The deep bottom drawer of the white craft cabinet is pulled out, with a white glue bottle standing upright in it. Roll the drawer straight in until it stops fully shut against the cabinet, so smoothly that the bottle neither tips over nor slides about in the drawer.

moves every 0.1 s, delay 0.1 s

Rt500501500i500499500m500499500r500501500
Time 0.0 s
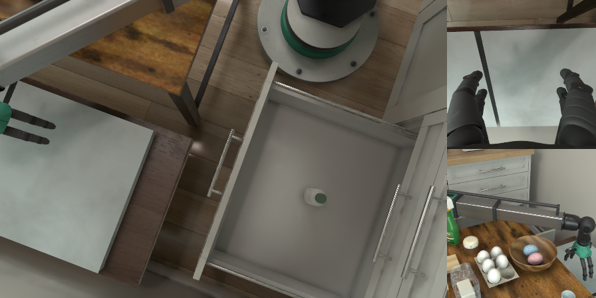C585 R380699284500600500594500466126t518426647i518574647m482574647r482426647e403637296

R503500499t500509500i500491500m500491500r500509500
R507500498500500499500t500512500i500488500m500488500r500512500
R515500495500500497500t500511500i500489500m500489500r500511500
R524500492500500496500t500507499i500490499m500490499r500510499
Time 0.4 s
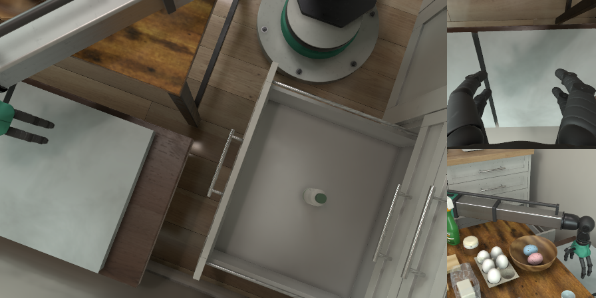C585 R384699283502600500594498466108t518438647i518562647m482562647r482438647e405637295

R534499490499499495500t500505500i500489500m500489500r500511500
R541499489499499494500t500505500i500489500m500489500r500511500
R545499487499499493500t500506500i500488500m500488500r500512500
R546498485500499493500t500508500i500489500m500489500r500511500
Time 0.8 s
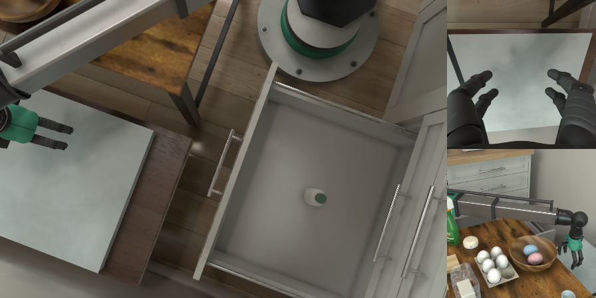C585 R405698277512599499594488467084t518447647i518546647m482546647r482454647e417637291

R546498486500500492500t500508500i500489500m500489500r500511500
R546497486499500492500t500509500i500488500m500488500r500512500
R546497486499499492500t500509500i500488500m500488500r500512500
R547496485499499492500t500509500i500488500m500488500r500512500
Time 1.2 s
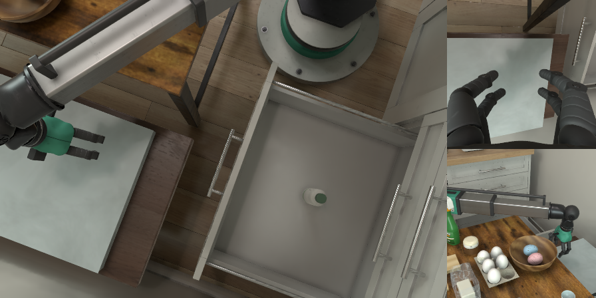C585 R423697272522598499592479468062t518457647i518534647m482534647r482466647e430637287

R547496486499499492500t500511500i500488500m500488500r500512500
R547496486499499493500t500512500i500494500m500494500r500506500
R546495486499500493500t500512500i500495500m500495500r500505500
R546495485500500492500t500502499i500497499m500497499r500503499
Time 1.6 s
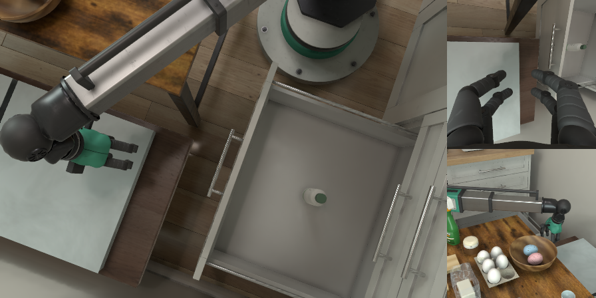C585 R448695265534594498589467469035t518472647i518523647m482523647r482477647e444637282

R547494486500499492500t500508497i500484495m500484495r500516495
R547494486499499492500t500505500i500499500m500499500r500501500
R546493486499499492500t500503501i500503501m500503501
R546493486499499492500t500501501
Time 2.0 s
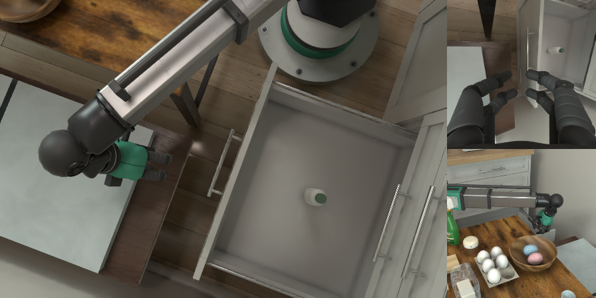C585 R466693259544590498586458470026t518477646i518519646m482519646r482481646e458637277

R542494487499500493500
R537494489499500494500
R529495491499499495500
R521496493500500496500
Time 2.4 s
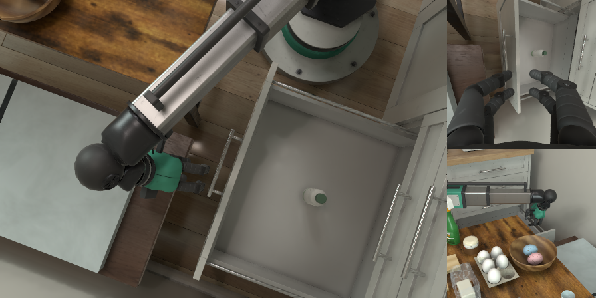C585 R483690255551586498582450472028t518477646i518522646m482522646r482478647e469637274

R513497496500500497500
R506499498
R502500499
hold
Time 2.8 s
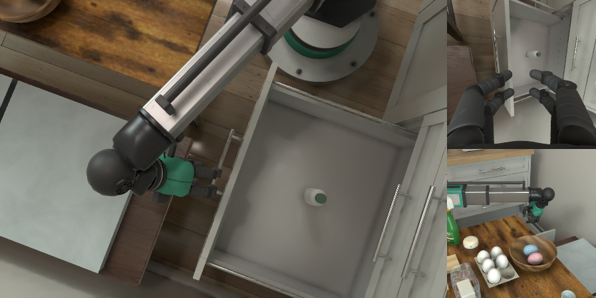C585 R487689254553585498581448471028t518477646i518522646m482522646r482478647e472637273

R500500500
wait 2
R500500502
R499500505
R499500507
R499500508
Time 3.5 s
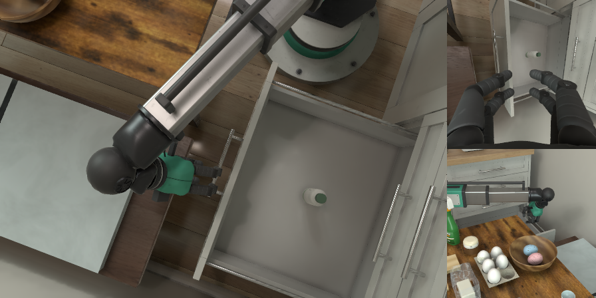C585 R487689255553585498581448472028t518477646i518522646m482522646r482478647e471637275

R499500506
hold
hold
hold
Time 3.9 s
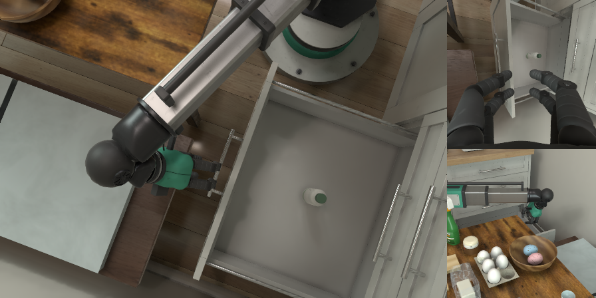C585 R487689257553585498581448471028t518477646i518522646m482522646r482478647e471637276

R504500498500501500500
R507500495
R509500495
R508500495
R505500497
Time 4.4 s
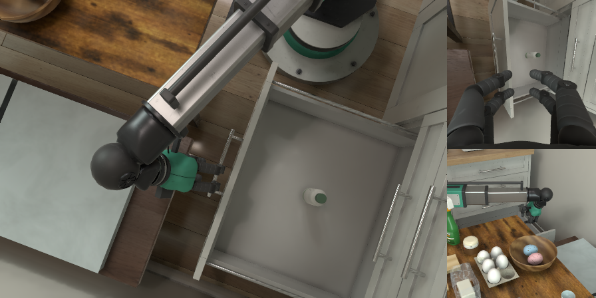C585 R490689255553585497580448471028t518477646i518522646m482522646r482478647e474637275

hold
hold
hold
R500503500
R500507500e500507500
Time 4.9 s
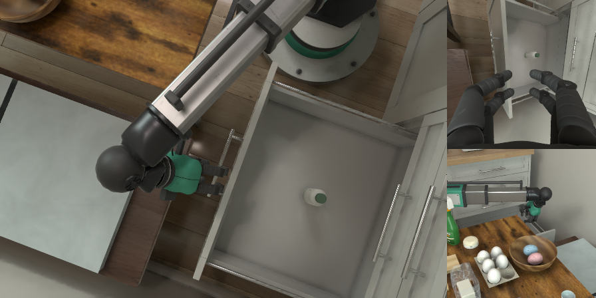C585 R490690255553585497580448471028t518477646i518522646m482522646r482478647e475638275

R500512500e500512500
R500516500e500517500
R500521500e501519500
R500525500e502521500
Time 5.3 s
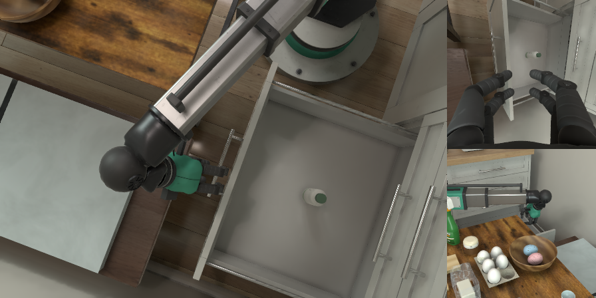C585 R491695255553585497580448471028t518477646i518522646m482522646r482478647e475645275

R500528500e503522500
R500527500e502521501
R500526500e501521500
R500525500e500521500
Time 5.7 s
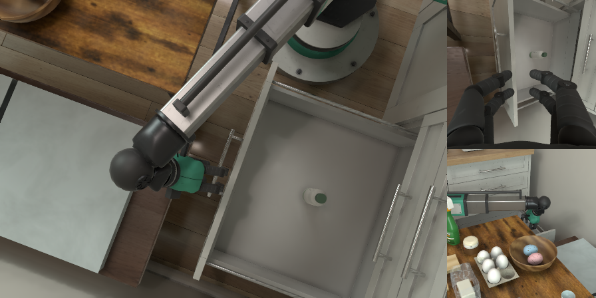C585 R490706255552585497581450471028t518477646i518522646m482522646r482478647e476655275

R500526500e501521500
R500526500e501521501
R500526500e500521501
R500525500e500521501
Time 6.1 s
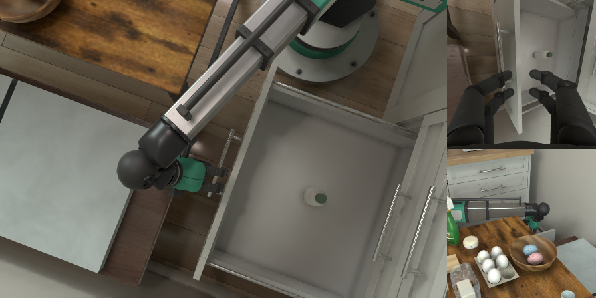C585 R490716255552586497581450471028t518477646i518522646m482522646r482478647e476665275

R500525500e500521500
R500526500e501521500
R500526500e501521501
R500526500e500521501
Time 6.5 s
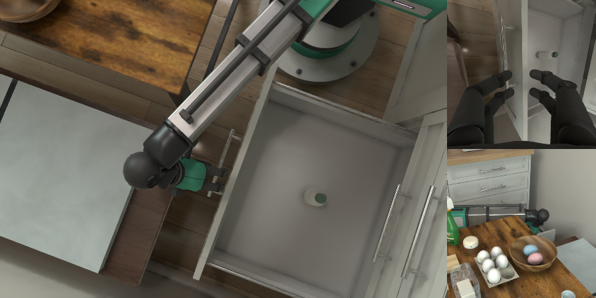C585 R490726255552586497581450471028t518477646i518522646m482522646r482478647e476675275

R500526500e500521501
R500525500e500521500
R500525500e500521500
R500526500e501521501
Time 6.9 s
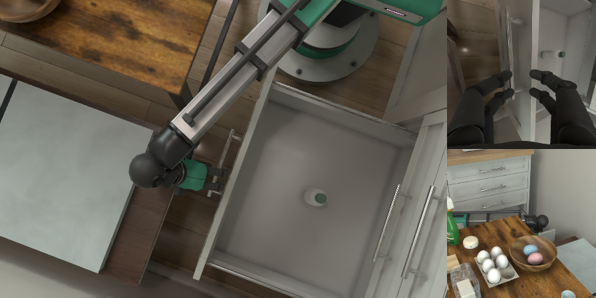C585 R490737255552585497581450471028t518477646i518522646m482522646r482478647e476685275

R500525500e500521501
R500522500e498521500
R499517500e497519500
R499511500e498512500
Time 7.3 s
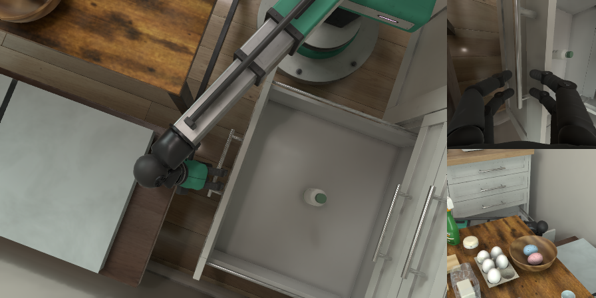C585 R490746255553585497581448471028t518477646i518522646m482522646r482478647e475694275

R500504500
hold
hold
hold
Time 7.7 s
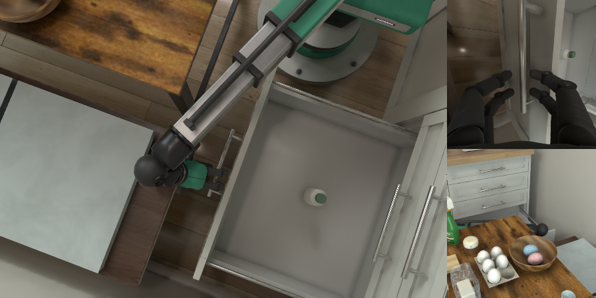C585 R490747255553585497580448471028t518477646i518522646m482522646r482478647e475695275

R500501500498501500500t500502500i500498500m500498500r500503500
R501501500496502501500t500504500i500496500m500496500r500505500
R501500501495503501500i500496500m500496500r500505500
R501500501495503501500t500504500i500496500m500496500r500505500
R501500500495503501500t500504500i500496500m500496500r500505500
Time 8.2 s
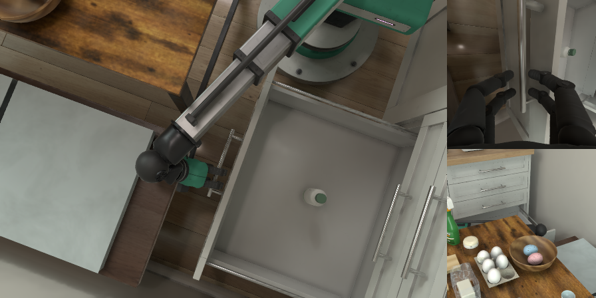C585 R491747255552585490580447471021t518481646i518518646m482518646r482483647e476695279

R501500500495503501500t500504500i500496500m500496500r500505500
R501500500496503501500t500504500i500496500m500496500r500505500
R501500500t500504500i500496500m500496500r500505500
R500500500499501500500t500504500i500495500m500495500r500501499
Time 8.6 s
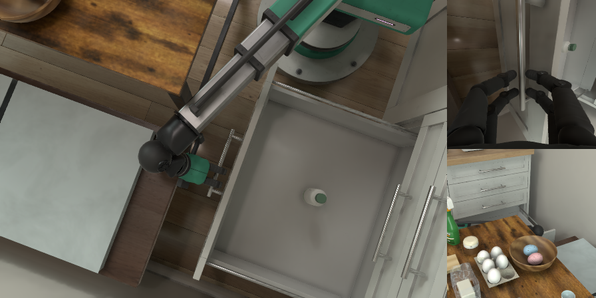C585 R491747254550585483580447471012t518486646i518514646m482514646r482488647e478695283

R500500500t500504500i500500501m500500501r500500499
R500500500499500500500t500502499i500495498m500495498r500508497
R501500500t500509496i500485493m500485493r500518493
R503500499t500514493i500477488m500477488r500525488
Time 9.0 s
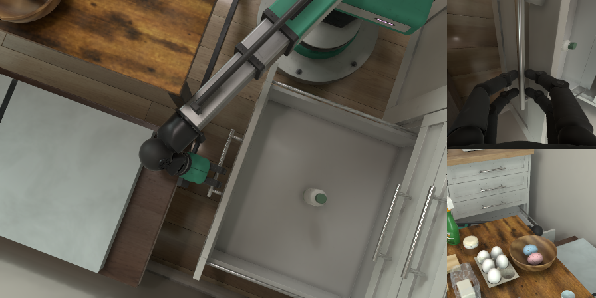C585 R491747254550584482579446471008t518488646i518513647m482513647r482488647e478695284

R505500498t500515492i500476487m500476487r500526486
R512500496i500478489m500478489r500526487
R519499493
R528499489
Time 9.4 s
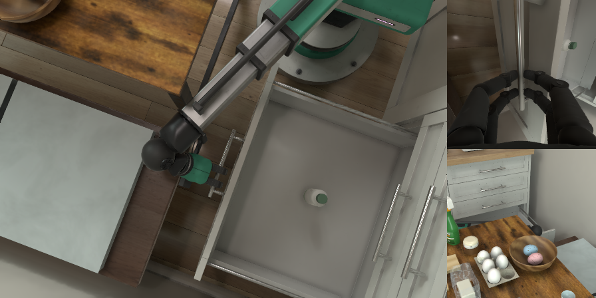C585 R494747253550585481580447471006t518488646i518510646m482510646r482489646e482695283

R533499487
R538499486
R541499485
R544499484
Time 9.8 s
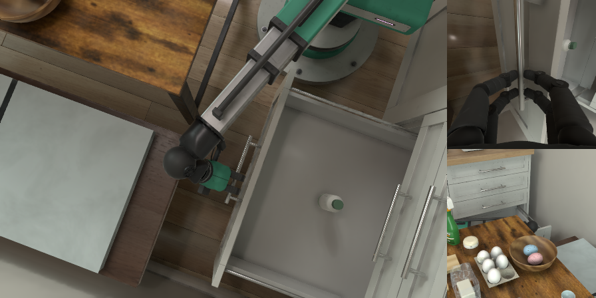C585 R508747248550585481580447471006t518488646i518510646m482510646r482489646e495695279

R544499484
R544499484
R543499484
R543499484
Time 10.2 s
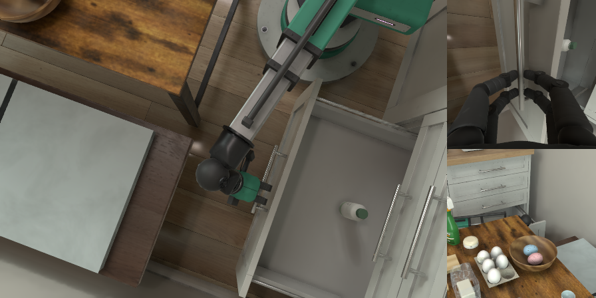C585 R529747241550585482580447471006t518489646i518510646m482510646r482489646e511695273

R543499484
R544499484
R544499484
R544499484
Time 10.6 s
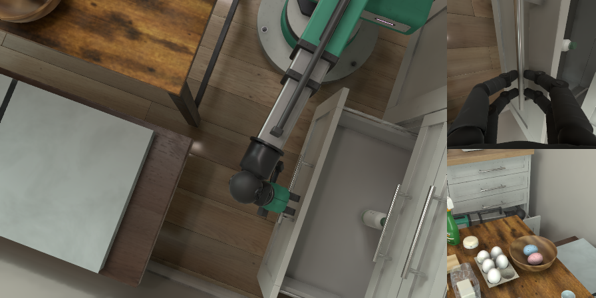C585 R545747235550585481580447471006t518489646i518510646m482510646r482489646e527695268

R543499485
R544499485
R544499485
R543499485
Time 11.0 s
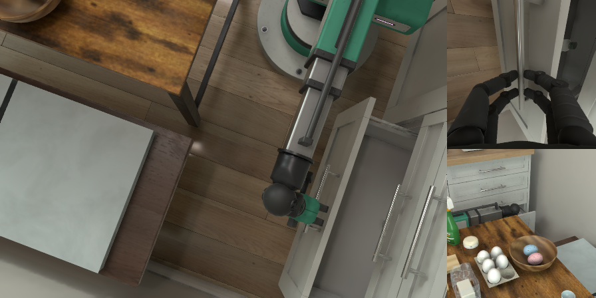C585 R566747227550585481580447471006t518489646i518511646m482510646r482489646e543695263

R541499486
R538499487
R535499488
R530499490
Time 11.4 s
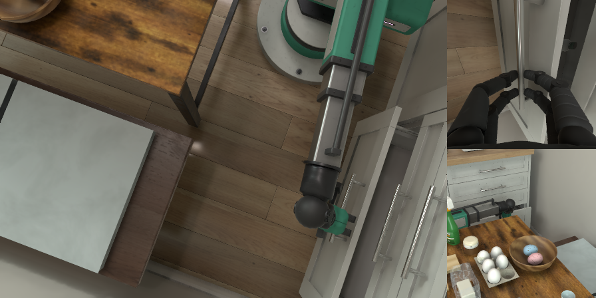C585 R580747222550585481580447471006t518489646i518510646m482510646r482489646e556695257

R525499492
R519499495
R515499496
R513499497
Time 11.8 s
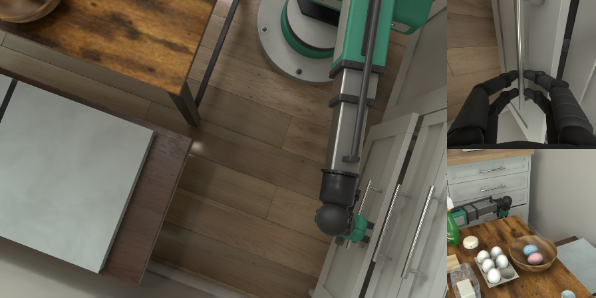C585 R590747218550585481580447471006t518489646i518510646m482510646r482489646e563695255

R512499497
R510499498
R507500499
R505500500
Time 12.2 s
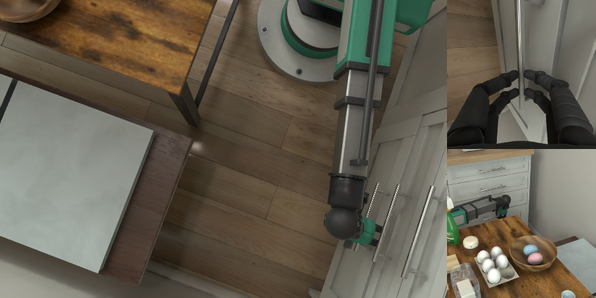C585 R594747217550584481579446471006t518490645i518512646m482511646r482490646e567695253

R503500501
R504499500
R504499500
hold
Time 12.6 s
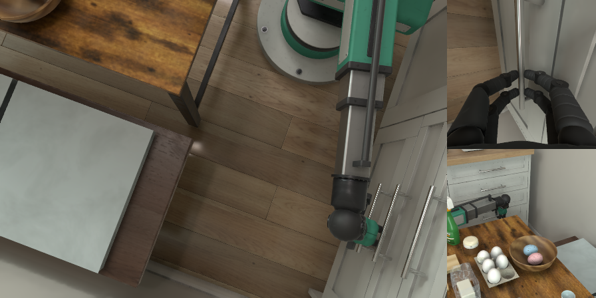C585 R595747217550584481579446471007t518488646i518511646m482511646r482488647e567695253

hold
Rt500508497i500488495m500488495r500513495
Rt500501500i500499500m500499500r500501500
R503499501500499499500t500499500i500501500m500501500r500499500
R501498501500499498500t500498500i500503500m500503500r500498500
R498497502499500497500t500497499i500504499m500504499r500498499
R494496504499500497500t500492500i500509500m500509500r500492499
R485496506499500497500t500483500i500517500m500517500r500483499
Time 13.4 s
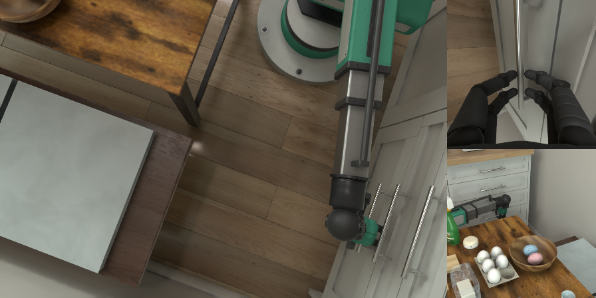C585 R594746218553582481578443472017t518483646i518516646m482516646r482484647e565695254

R477497508499500497500t500477501i500523501m500523501r500477500
R470498511499500498500t500475501i500526501m500526501r500474500
R465499513t500474500i500527500m500527500r500474500
R465499514t500475500i500527500m500527500r500473500
